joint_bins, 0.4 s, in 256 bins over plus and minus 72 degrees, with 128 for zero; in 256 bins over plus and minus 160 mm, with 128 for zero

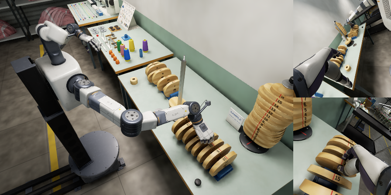R joints 74 83 -84 70 53 -72 99, 463 -764 135, 17 -3 -99, -17 -99 0, 6, tips 15 33 124, 15 64 125, 7 44 71, -10 40 63, -21 39 56. L joints 6 68 26 130 121 -78 -26, 355 251 334, 12 -32 -94, -32 88 -34, 96, tips 15 12 123, 21 -106 124, 4 -106 125, -13 -107 122, -28 -104 102. Torso joints 595. Base. Camera -110 -998 998, 44 58 -69, 76 -65 -6

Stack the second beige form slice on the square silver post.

129 128 129 129 128 126 127 0 128 128 128 128 127 128 128 128 126 128 128 126 128 128 126 128 128 128 128 128 128 128 255 128 128 128 128 128 128 128 128 128 128 128 128 128 128 128 128 128 128 128
